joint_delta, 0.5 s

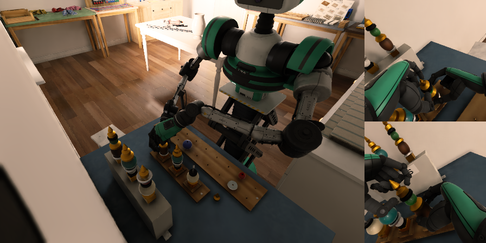R joints 3 40 -30 106 17 -10 94, 493 -88 66, 32 88 -34, 94 -35 -1, 33, tips 15 20 124, 23 68 125, 7 69 125, -10 43 56, -22 42 51. L joints 68 26 -78 100 45 -58 58, 491 -83 131, -8 -26 -96, -92 40 -3, 21, tips 17 -22 107, 17 -72 108, 7 -44 73, -10 -40 65, -21 -39 59. Torso joints 293. Base. Camera 797 381 702, -50 -56 -66, -75 66 1

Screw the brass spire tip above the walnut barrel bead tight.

R500501500499500502500485t501530491i499486496m499487496r500500500l501499501 L501500500500502500498491t500495500i501509500m500500501r500499502l500500501 B500500500
